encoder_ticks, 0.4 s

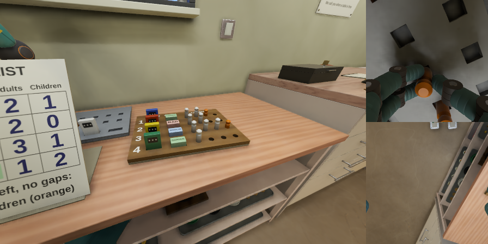R joints 127 72 -64 102 132 -116 -19, 318 -192 1294, 0 0 -100, 0 100 0, 126, tips 0 -75 146, 12 74 147, -12 74 147. L joints 71 121 -128 92 -51 35 -9, 106 689 820, 0 1 -100, 83 56 0, 8, tips 0 13 145, 12 -11 146, -12 -13 146. Torso joints 481. Base. Head 46 30. Camera 171 65 1060, 60 62 -51, 72 -70 0
3488,2867,1325,3209,3546,730,1837,126,0,-75,146,12,74,147,-12,74,147,2858,3420,590,3092,1464,2441,1948,8,0,13,145,12,-11,146,-12,-13,146,481,0,0,2048,2570,2395

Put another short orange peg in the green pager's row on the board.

3487,2867,1325,3209,3546,730,1837,126,0,-75,146,12,74,147,-12,74,147,2829,3490,703,3148,1382,2517,2019,0,0,6,142,12,-7,145,-12,-7,144,481,0,0,2048,2569,2395
